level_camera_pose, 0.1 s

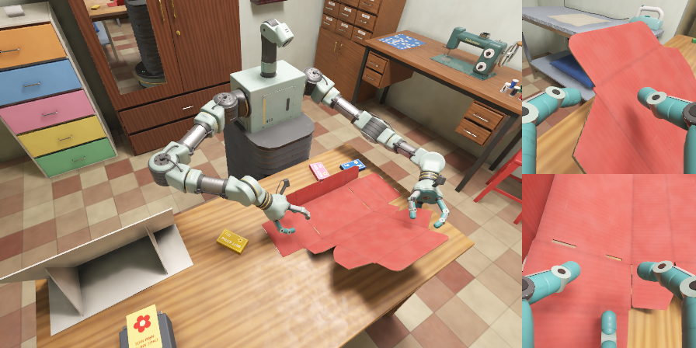R 133 808 574, 74 68 4, 19 -15 -97, 67, tips 0 -42 147, 36 21 147, -36 21 147. L 526 746 520, -40 26 -88, -81 -56 19, 67, tips 0 42 147, 35 -20 146, -36 -21 147. Base. Camera 876, 0 71 70, 100 -1 0
R533702394574568504519485403067t500500500i500500500m500500500 L631686380460526412419444519067t500500500i500500500m500500500 B500500500

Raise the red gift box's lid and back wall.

R531703392572569508495517402067m501500500 L632687380461526412419444520067i500501500
